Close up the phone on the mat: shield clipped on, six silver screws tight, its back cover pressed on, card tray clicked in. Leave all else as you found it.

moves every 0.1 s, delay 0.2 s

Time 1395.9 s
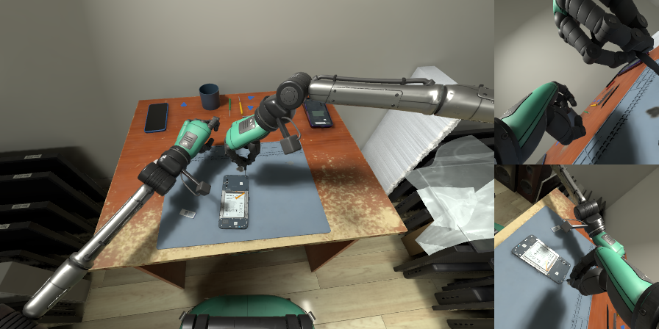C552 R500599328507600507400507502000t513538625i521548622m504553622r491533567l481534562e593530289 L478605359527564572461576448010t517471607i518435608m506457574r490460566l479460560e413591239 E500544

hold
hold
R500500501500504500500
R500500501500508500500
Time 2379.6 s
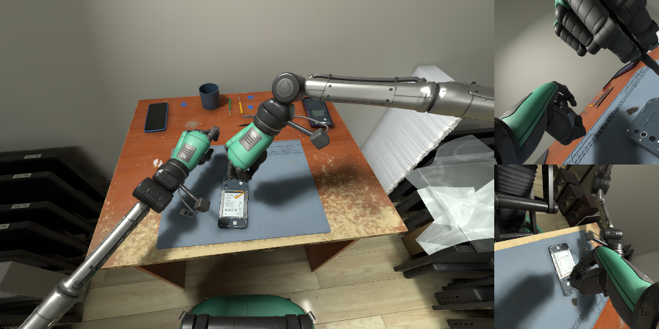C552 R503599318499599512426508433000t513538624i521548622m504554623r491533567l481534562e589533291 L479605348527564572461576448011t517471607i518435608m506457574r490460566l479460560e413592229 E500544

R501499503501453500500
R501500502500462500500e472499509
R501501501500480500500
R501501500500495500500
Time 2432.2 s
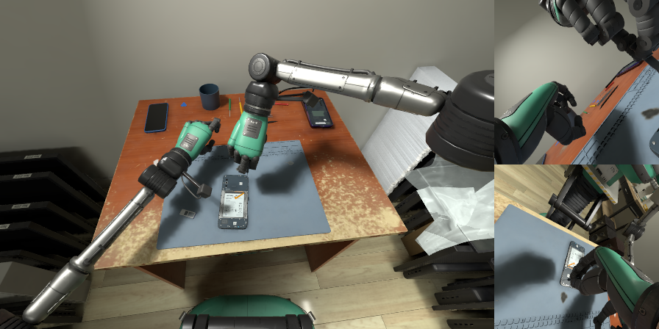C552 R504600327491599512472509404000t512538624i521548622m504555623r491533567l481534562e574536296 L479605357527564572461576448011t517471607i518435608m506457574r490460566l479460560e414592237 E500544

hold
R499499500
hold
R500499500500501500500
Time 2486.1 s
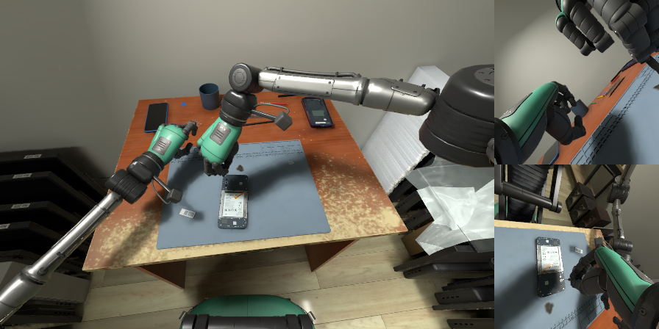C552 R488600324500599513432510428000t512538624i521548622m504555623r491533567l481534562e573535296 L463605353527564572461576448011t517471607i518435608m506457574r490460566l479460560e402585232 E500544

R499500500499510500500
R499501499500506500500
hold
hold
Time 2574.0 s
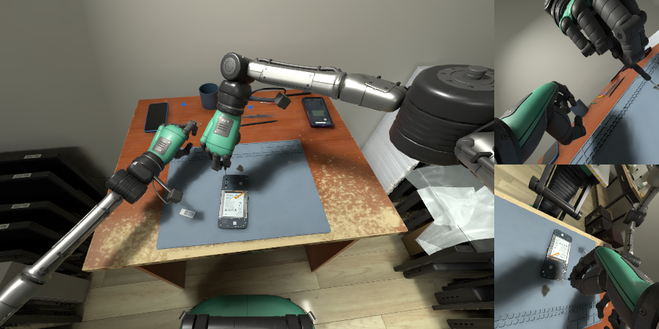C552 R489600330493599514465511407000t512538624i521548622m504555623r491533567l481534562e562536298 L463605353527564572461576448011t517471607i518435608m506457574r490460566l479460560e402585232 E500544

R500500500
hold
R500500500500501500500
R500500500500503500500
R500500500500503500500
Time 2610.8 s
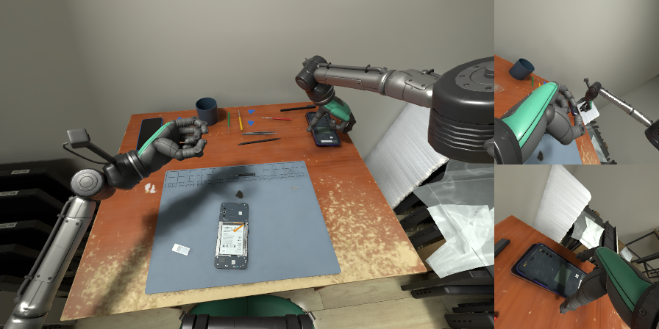C553 R564614373500600500600500502096t515490624i524604625m506604625r491540567l479539560e567537298 L480572322600500500500500400008t517470607i518437608m506456574r490460566l478461559e414594218 E500544

R499507500
R500504500
hold
hold
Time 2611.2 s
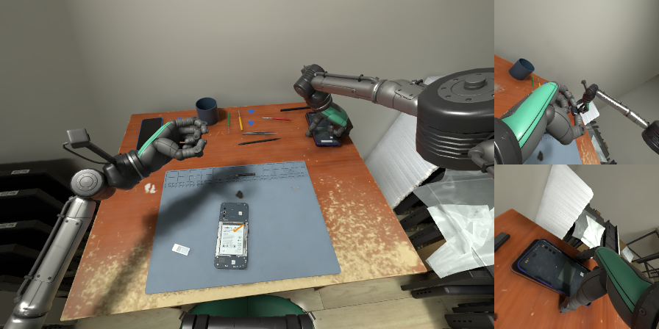C553 R564618373500600500600500502096t515490624i524604625m506604625r491540567l479539560e565539298 L480572322600500500500500400008t517470607i518437608m506456574r490460566l478461559e414594218 E500544

hold
R500499500
R500497500
R501494500m501499501
R501493500
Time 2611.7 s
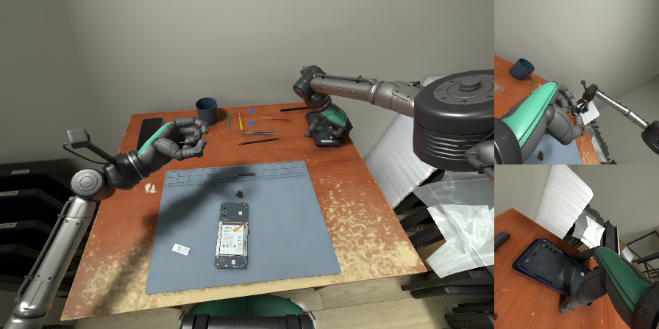C553 R564617373500600500600500502096t515490624i524604625m506604625r491540567l479539560e565539298 L480572322600500500500500400008t517470607i518437608m506456574r490460566l478461559e414594219 E500544

hold
Rm499500500
hold
hold
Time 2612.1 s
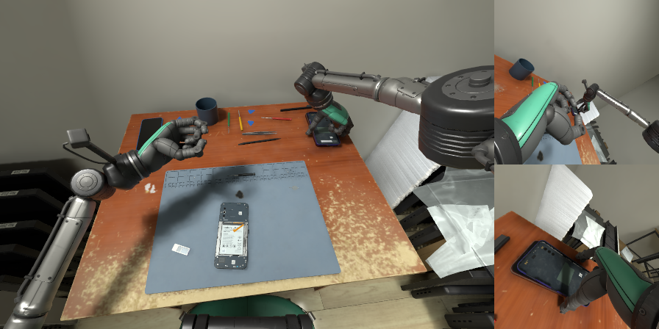C553 R564616373500600500600500502096t515490624i524604625m506604626r491540567l479539560e566538298 L480572322600500500500500400008t517470607i518437608m506456574r490460566l478461559e414594218 E500544

Rt500507501i500495501m500496500
hold
Ri500496500m500496500
Rt500504500i500497500m500496500
Rt500503500i500497500m500496500
Rt500503500i500496500m500496500
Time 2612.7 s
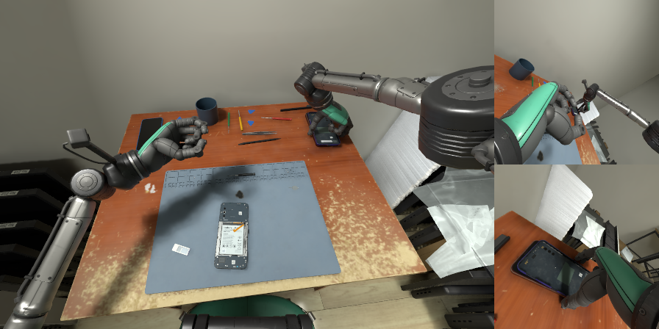C553 R564616373500600500600500502086t515497625i524598626m506599626r491540567l479539560e566538298 L480572322600500500500500400008t517470607i518437608m506456574r490460566l478461559e414594218 E500544

Rt500503500m500496500
Rt500503500i500497500m500496500
Rt500503500i500497500m500496500
Rt500503500m500495500
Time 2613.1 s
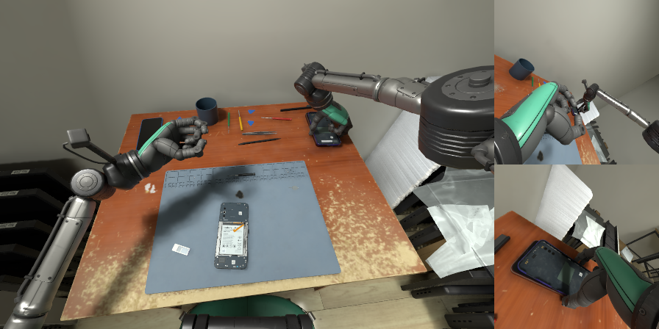C553 R564616373500600500600500502077t515501625i524593626m506593626r491540567l479539560e566538298 L480572322600500500500500400008t517470607i518437608m506456574r490460566l478461559e414594218 E500544

Rt500498500i500497500
Rt500501500i500501500m500500499
Rt500507500i500499500m500498499r500500498l500500499
Rt500514500i500496500m500496499r500500497l500500497
Rt500515500i499494500m500494500l501500497
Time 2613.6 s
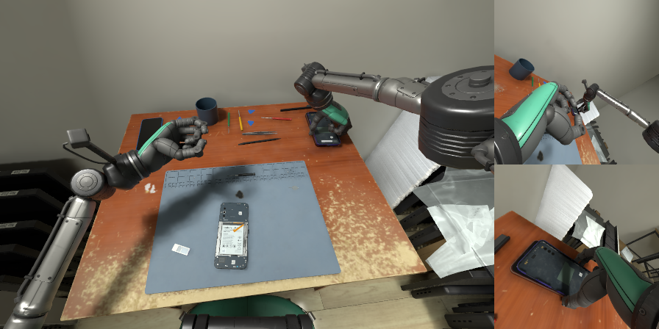C553 R564616373500600500600500502075t515502625i524592626m506592625r491540566l479539559e566538298 L480572322600500500500500400008t517470607i518437608m506456574r490460566l478461559e414594218 E500544

Rm500493500r500500497
Rt501515500i499492500m500491500r500500497l501501497
Ri500492500
Rr499500497l500500498
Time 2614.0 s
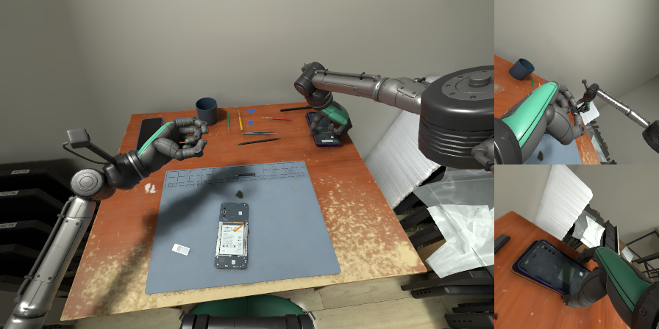C553 R564616373500600500600500502073t515504624i523591626m506591625r491540562l480539556e566538298 L480572322600500500500500400008t517470607i518437608m506456574r490460566l478461559e414594218 E500544

Rr499500497l500500498
hold
Rr500501497l500501498
R500498499
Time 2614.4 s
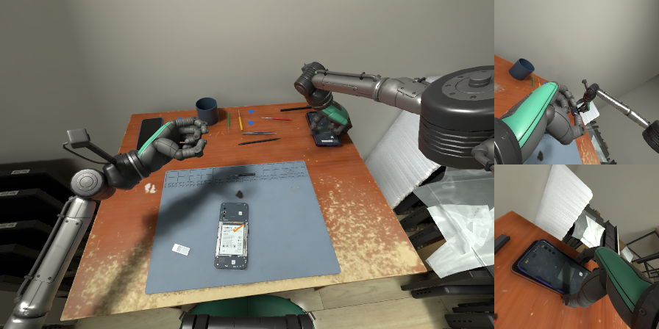C553 R564616373500600500600500502072t515504625i524590625m506591625r490540559l479540553e566538298 L480572322600500500500500400008t517470607i518437608m506456574r490460566l478461559e414594218 E500544

R500496499
R500494500r500501499l500501499
R500492500
R500489499e504490500
R500485498r500502499e507486499
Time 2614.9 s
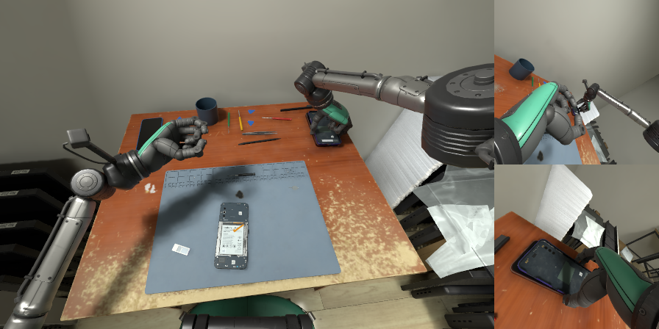C553 R564615373500600500600500502072t515504625i524590625m506591625r490541557l478541551e567536298 L480572322600500500500500400008t517470607i518437608m506456574r490460566l478461559e414594218 E500544

R500476495e512480498
R500468492
R500467491
R500474493
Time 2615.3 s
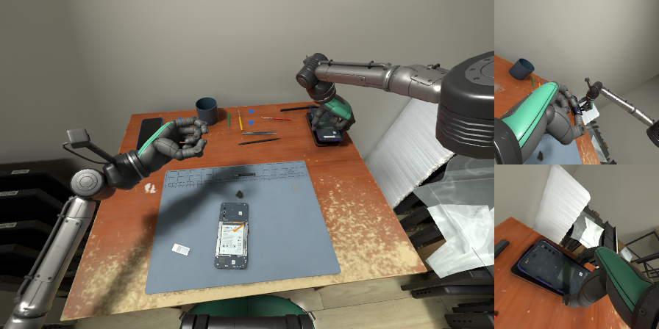C553 R564607372500600500600500502072t515504625i524590625m506591625r490543556l478541551e572529297 L480572322600500500500500400008t517470607i518437608m506456574r490460566l478461559e414594218 E500544

R500485496
hold
hold
hold
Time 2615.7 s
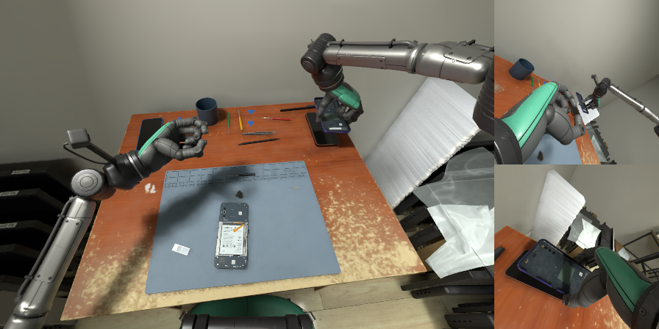C553 R564598370500600500600500502072t515504625i524590625m506591625r490543556l478541551e575525296 L480572322600500500500500400008t517470607i518437608m506456574r490460566l478461559e414594219 E500544

B496500500
B483500500
B467500500
B454500500
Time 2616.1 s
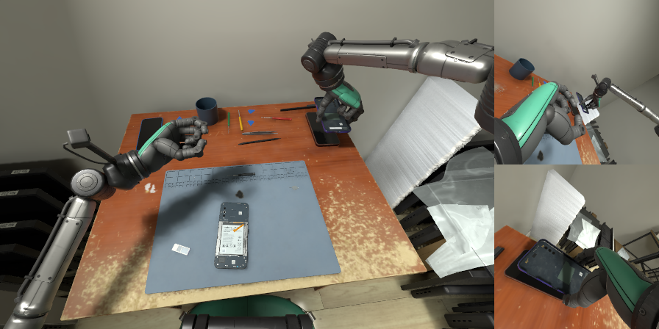C553 R564599368500600499600500502072t515504625i524590625m506591625r490543556l478541551e575525294 L480573321600500500500500400008t517470607i518437608m506456574r490460566l478461559e414594216 E500544

B452500500
B459500500
B475500500
hold
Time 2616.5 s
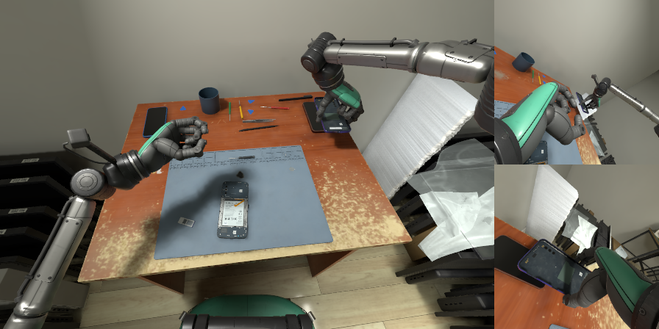C553 R567599366500600501600500502072t515504625i524590625m506591625r490543556l478541551e578526295 L483573319600500500500501400008t517470607i518437608m506456574r490460566l478461559e416596217 E500544

hold
hold
hold
hold
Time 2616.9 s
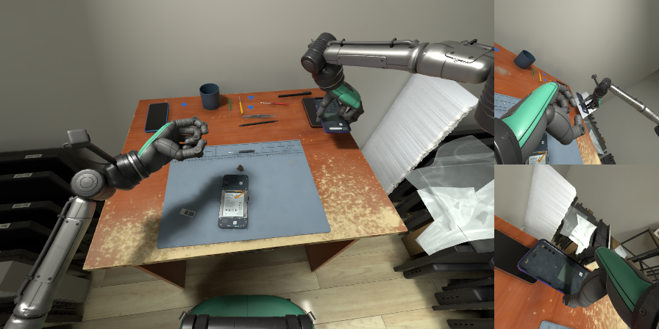C552 R567598370500600499600500501072t515504625i524590625m506591625r490543556l478541551e578524296 L483572323600500499499500400008t517470607i518437608m506456574r490460566l478461559e415593219 E500544

hold
hold
hold
hold
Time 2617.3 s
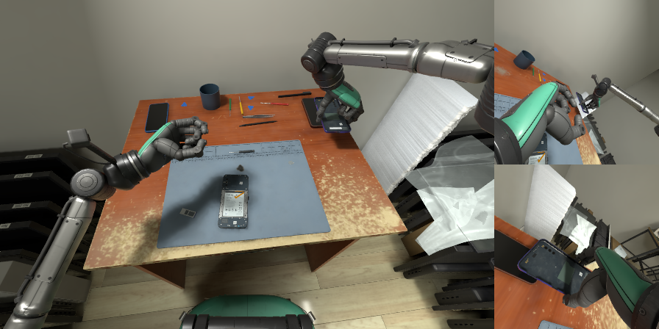C552 R567597369500600500600500501072t515504625i524590625m506591625r490543556l478541551e578524296 L483571323600500499499500400008t517470607i518437608m506456574r490460566l478461559e415593219 E500544

hold
hold
Lt500503504i499496506m500500504r500500501
Lt500514514i498483516m499496521r500502512l501502506
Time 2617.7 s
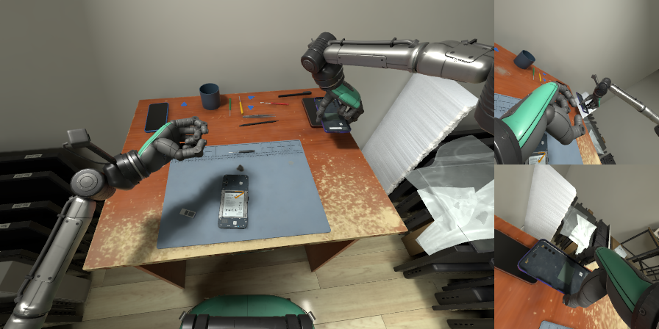C552 R567597368500600500600500501072t515504625i524590625m506591625r490543556l478541551e578524295 L483571322600500499499500400008t517470607i518437608m506456574r490460566l478461559e415593219 E500544

Lt502530517i499469516m498475542r498491538l501500525
Lt500532512i502466508m497452543r496454553l497476546
Lt499527503i505477501m498443528r496436541l492441538
Lt497514499m500464510r499445516l492438516
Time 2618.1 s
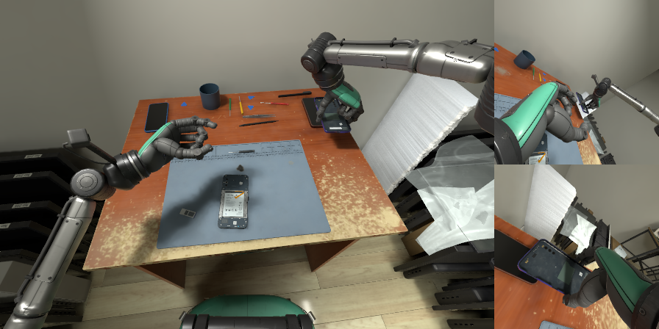C552 R567597368500600500600500501072t515504625i524590625m506591625r490543556l478541551e578524295 L483571322600500499499500400074t518501625i517401625m504423622r487436617l478452599e415593219 E500544

Lt497508499i503496500m501481501r501477500l496462498
Lr501490498l500486495
Lm500496499l501495497
Lt500497501i500502501m500502499r500500499l500499499
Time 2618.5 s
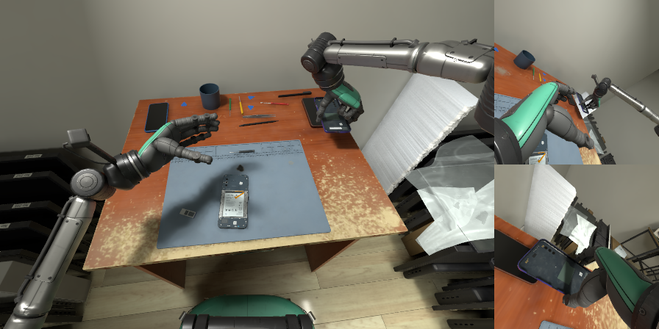C552 R567598369500600500600500501072t515504625i524590625m506591625r490543556l478541551e578524295 L483571322600500499499500400096t515512623i521395624m504395626r487397622l472399604e415593219 E500544

R497499497502498502500 Lt500494502i500503501m500502500r500503500
R492498493505495505500 Lt500497501i500501500m500503500
R487496488508492508500 Lm500501500
R484495485510490510500
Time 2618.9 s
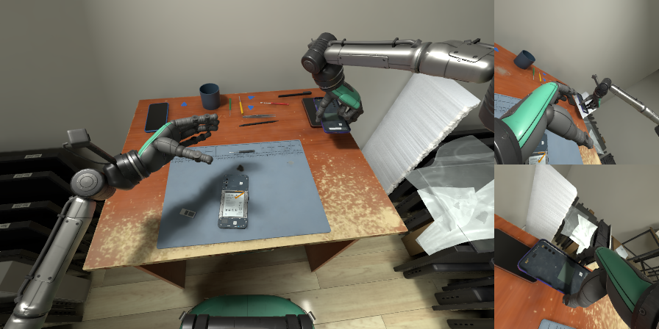C552 R566597367497600503600503504072t515504625i524590625m506591625r490543556l478541551e581523294 L483571322600500499499500400096t515508624i521398625m504396625r487397622l472401605e415593219 E500544

R482495483511489511500 Lt500501500
R481496483512489512500
R481496483512489512500
R481496483511488512500
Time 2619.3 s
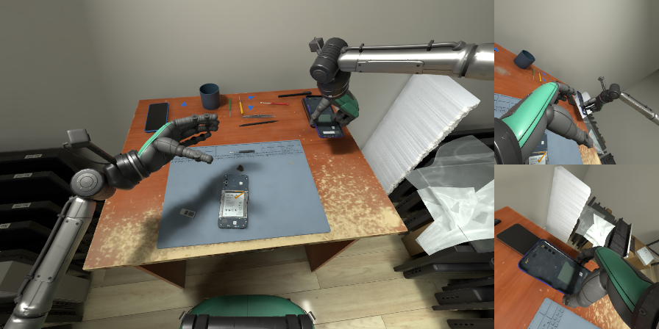C552 R558596362481597516597515520072t515504625i524590625m506591625r490543556l478541551e595519287 L483571322600500499499500400096t515509624i521397625m504397625r487397622l472402605e415593219 E500544

R481496484511488512500e526498480
R481497484511489512500
R481497484511489511500
R481497484511489511500
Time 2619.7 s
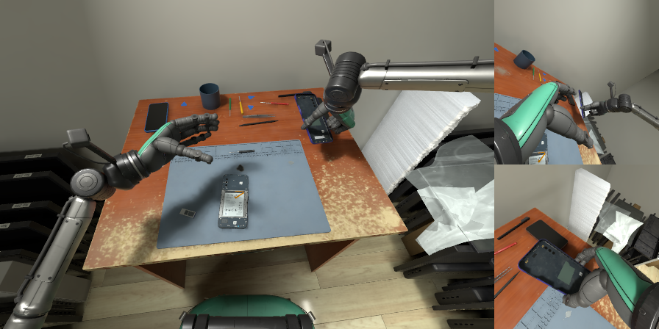C552 R549594355462589526589526538072t515504625i524590625m506591625r490543556l478541551e605519280 L483571322600500499499500400096t515509624i521397625m504397625r487397622l472402605e415593219 E500544

R481497484511488512500
R482498484512488512500
R482498484512489512500
R481498484511489512500
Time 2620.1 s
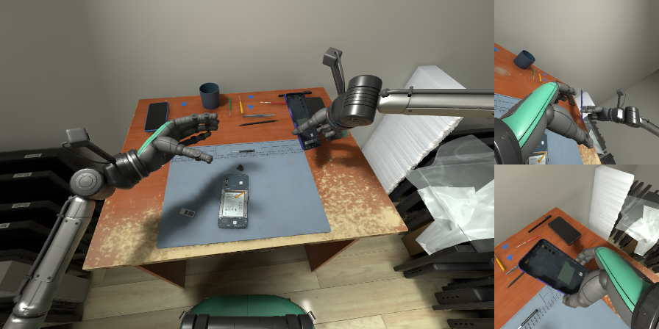C552 R541592349444577532576532556072t515504625i524590625m506591625r490543556l478541551e613522272 L483571322600500499499500400096t515509624i521397625m504397625r487397622l472402605e415593219 E500544

R481498485511489512500
R481498485512488511500
R481498485512488511500t499515500
R480497485511489512500e509522483
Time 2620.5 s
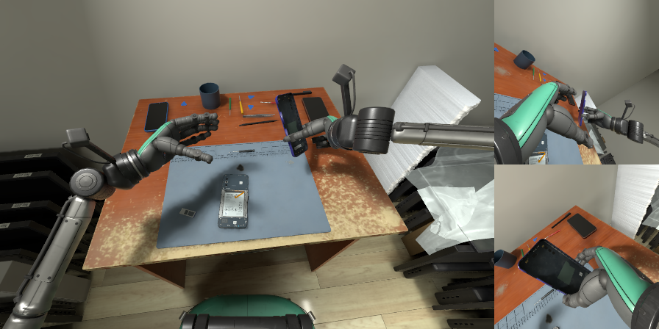C552 R532591343428561533561532572072t515504625i524590625m506591625r490543556l478541551e618527265 L483571322600500499499500400096t515509624i521397625m504397625r487397622l472402605e415593219 E500544

R480497485511489512500e507524484
R481498485512489512500e506525484
R481499485512488512500e503525486
R480499485511488512500e501528486
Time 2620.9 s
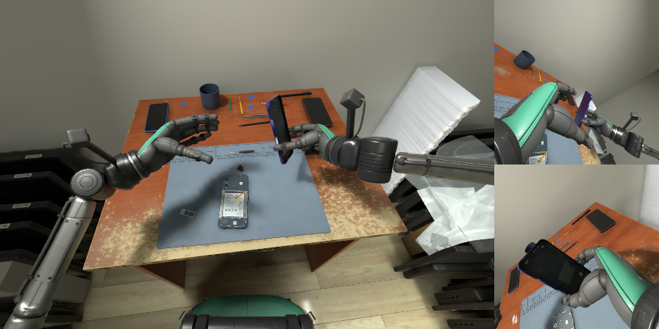C552 R522589336413541528541527587072t514504624i524590625m506591625r490543556l478541551e621536259 L483571322600500499499500400096t515509624i521397625m504397625r487397622l472402605e415593219 E500544

R481498487511490511500t502515500e499533484
R483498487510491510500e497539480
R484498488510491510500e494544476 L504500500
R483499488510490511500e489549473 L512500500
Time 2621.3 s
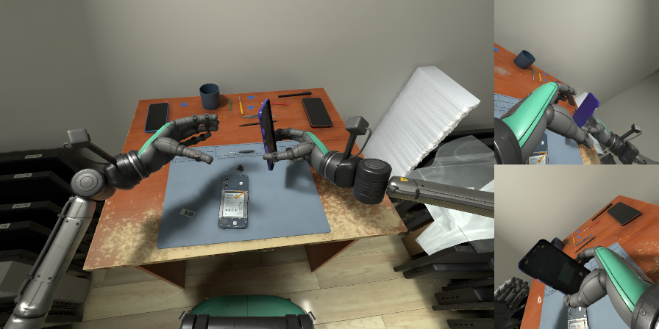C552 R515588331406526520526520595072t515503625i524590625m506591625r490543556l478541551e621549253 L483571322600500499499500400096t515509624i521397625m504397625r487397622l472402605e415593219 E500544

R482499487510490511500e482553471 L519500500
R481499487510490511500e475555467 L521500499
R483499488510491511500e470552468 L518500499
R486499490509492509500 L511499499
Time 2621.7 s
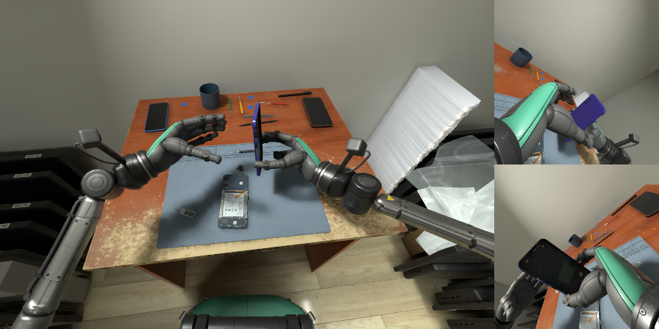C552 R507586325401510508509509599072t515503625i524590625m506591625r490543556l478541551e615569242 L489571322600500499499500400096t515509624i521397625m504397625r487397622l472402605e417594220 E500544

R490500493506495506500
hold
hold
R500499500500500501500 L500500500
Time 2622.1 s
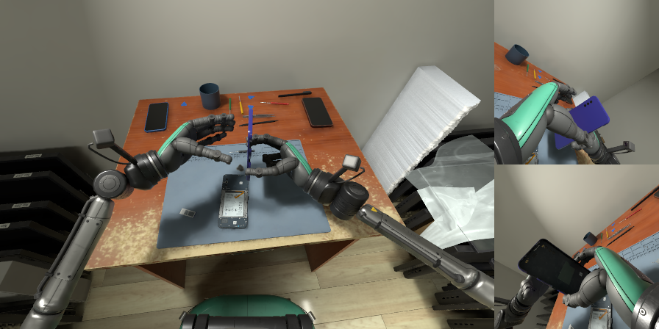C552 R503585322400501501501500600072t515503625i524590625m506591625r490543556l478541551e606580235 L492571322600500499499500400096t515509624i521397625m504397625r487397622l472402605e418594221 E500544

hold
hold
L503500500
L506501500
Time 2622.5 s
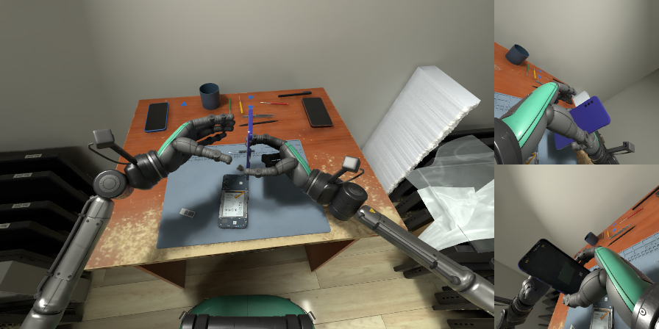C552 R503585322400500501501500600072t515503625i524590625m506591625r490543556l478541551e606580235 L492571322600500499499500400096t515509624i521397625m504397625r487397622l472402605e418594221 E500544

L510502501500501501500
L513502501
L515502501
L514502501
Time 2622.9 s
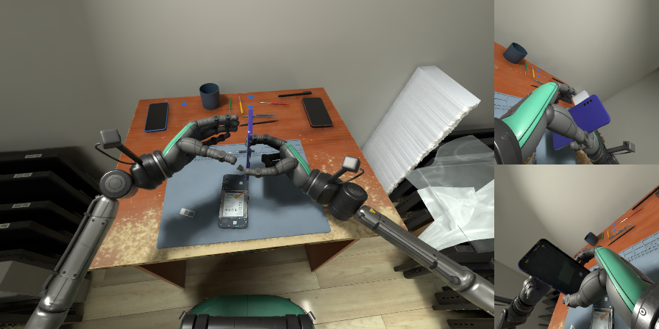C552 R503585322400500501501500600072t515503625i524590625m506591625r490543556l478541551e606580235 L496572322600501498498500400096t515509624i521397625m504397625r487397622l472402605e419595222 E500544

L512501501500501501500
L509501501
R500500500
hold
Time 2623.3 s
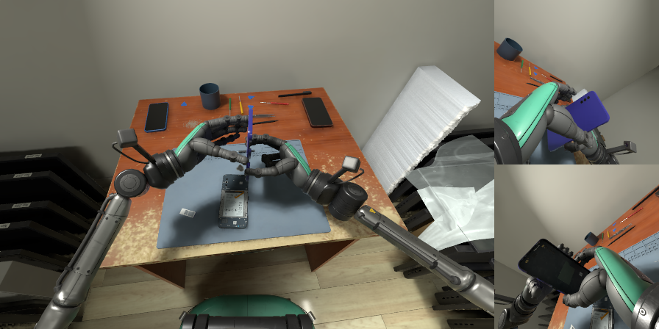C552 R503585322400500501501500600072t515503625i524590625m506591625r490543556l478541551e606580235 L501573323600501497497500400096t515509624i521397625m504397625r487397622l472402605e421596225 E500544

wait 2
L501500500t500495500i500507500m500505500r500505500l500506503
L502500500
Li500506500m500505500r500505500l500505502
Li500506500m500505500r500505500l500505501
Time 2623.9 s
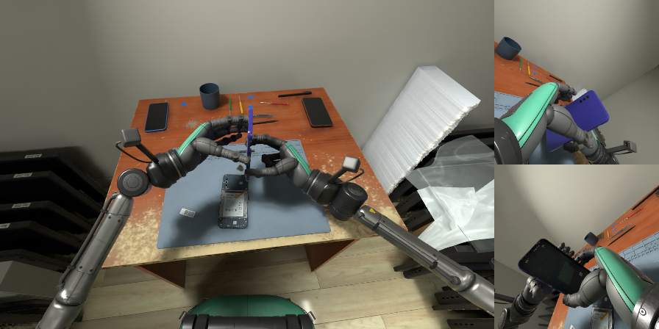C552 R503585322400500501501500600072t515503625i524590625m506591625r490543556l478541551e606580234 L501573323600502497497500400092t515507624i521402625m504400625r487400622l472405607e421596225 E500544

Li500507500m500505500r500505500l500505501
Lt500501499i500506500m500505500r500505500l500504500
Lt500506499i500506500m500505500r500505500l499500499
Li500502500m500505500r500505500l499498499
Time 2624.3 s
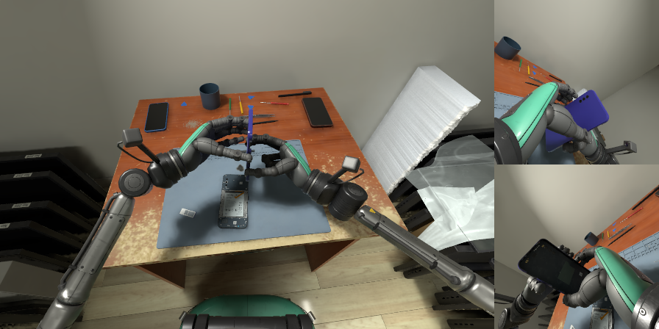C552 R503585322400500501501500600072t515503625i524590625m506591625r490543556l478541551e606580234 L501573323600501497497500400080t515503625i521410625m504406625r488406622l473415610e421596225 E500544

Lm500505500r500505500l499497498
Lm500505500r500505500l499497498
Lm500501500r500505500l499494498
Lt500495501i500504500r500501500l499492498
